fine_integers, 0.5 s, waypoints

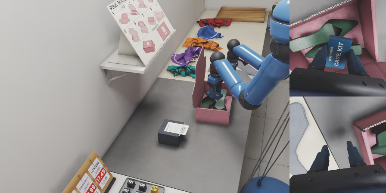R 458 -343 94, 0 0 -100, -5 100 0, 45. L 452 -80 132, 2 0 -100, 24 97 0, 49. Base. Camera -77 1234 1076, 51 -65 -56, -82 -57 -9
45834,-34260,9401,721,-31376,-37,4504,45233,-8024,13207,3766,31025,0,4869,0,0,0

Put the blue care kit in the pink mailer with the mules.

45823,-34243,9422,740,-31387,-59,4504,47041,-11660,13099,3679,31181,-9,4629,9,59,4
